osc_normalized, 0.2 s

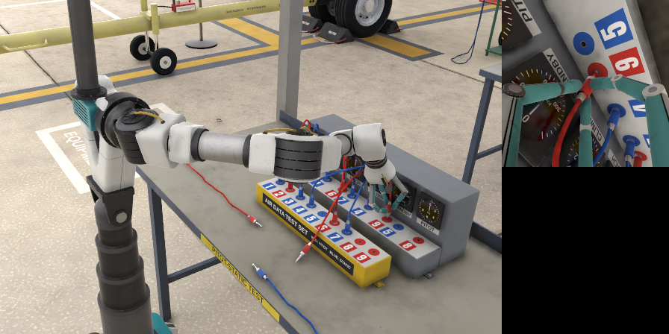R 703 -410 116, 44 3 -90, -50 84 -22, 12, tips 0 -11 199, 12 7 199, -11 7 200. Base. Camera -408 -1311 1020, 49 72 -49, 83 -56 1

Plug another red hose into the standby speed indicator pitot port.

[-0.005, -0.010, 0.000, 0.000, 0.000, 0.000, 1.00, 0.000, 0.000, 0.000, 0.000, 0.000, 0.000, 0.000, 0.000, 0.000, 0.000, 0.000, 0.000]
